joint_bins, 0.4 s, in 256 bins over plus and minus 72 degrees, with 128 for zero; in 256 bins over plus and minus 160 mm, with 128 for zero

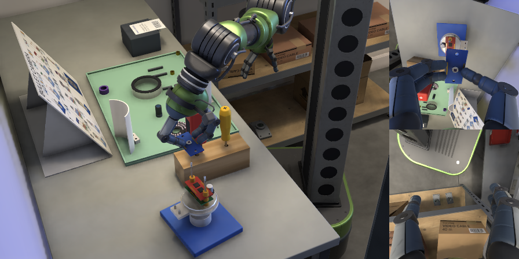R joints 20 -11 38 -22 -58 -30, 116 -246 655, 6 15 -99, 91 40 12, 126, tips 0 -75 146, 12 74 147, -12 74 147. L joints 66 25 87 22 -78 147, 356 735 1124, 0 0 -100, 86 52 0, 24, tips 0 20 129, 12 -20 131, -12 -20 131. Torso joints 839. Base. Camera 298 1639 1902, 4 -77 -63, -100 -1 -4

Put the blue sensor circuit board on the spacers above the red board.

129 128 128 128 128 128 255 128 128 128 128 128 128 128 128 128 128 121 127 126 137 129 18 128 128 128 128 128 128 128 128 128 128 128 128 128
